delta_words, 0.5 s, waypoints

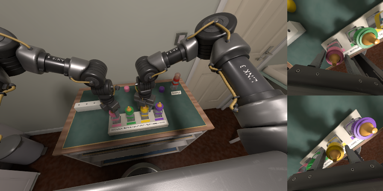R 6 499 339, 0 100 0, 94 0 -35, 61. L -181 498 309, 0 100 0, 79 0 -61, 61. Base. Camera 644, 0 75 67, 100 0 0

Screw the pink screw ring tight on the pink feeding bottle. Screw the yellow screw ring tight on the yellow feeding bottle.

R right 0 ccw 62 L right 0 ccw 63 B500500500
